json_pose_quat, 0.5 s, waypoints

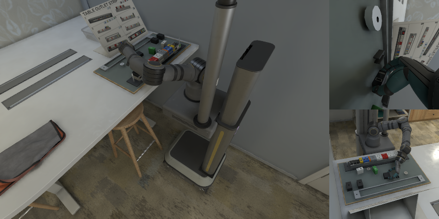R 539 -29 1024, -10 -71 -70, 99 -15 0, 41, tips 13 11 105, 18 65 106, 3 64 105. Base. Camera -219 618 1607, 42 -48 -77, -80 -59 -6
{"arm": {"position": [0.539, -0.029, 1.024], "rotation": [0.254, 0.697, 0.602, -0.295], "gripper": 0.041, "thumb": [0.013, 0.011, 0.105], "index": [0.018, 0.065, 0.106], "middle": [0.003, 0.064, 0.105]}, "base": [0.000, 0.000, 0.000]}

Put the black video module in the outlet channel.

{"arm": {"position": [0.539, -0.030, 1.035], "gripper": 0.024, "thumb": [0.015, 0.041, 0.097], "index": [0.017, 0.047, 0.101], "middle": [0.004, 0.052, 0.102]}, "base": [0.000, -0.001, 0.000]}
